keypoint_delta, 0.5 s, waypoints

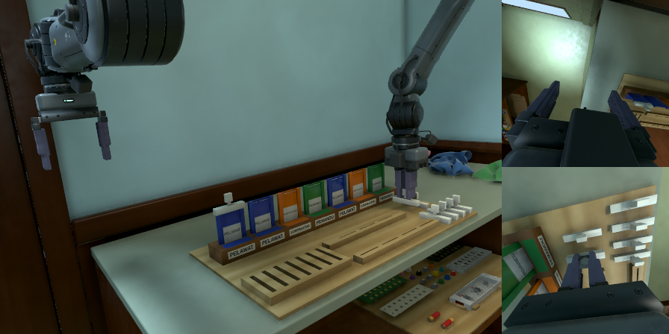R 386 295 922, 0 100 0, 55 0 -84, 16. L -340 90 677, 0 100 0, 82 0 57, 94. Base. Camera 349, -2 20 98, 100 9 0

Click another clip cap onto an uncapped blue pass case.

R368438455520499488482499509 L500500500 B500500500
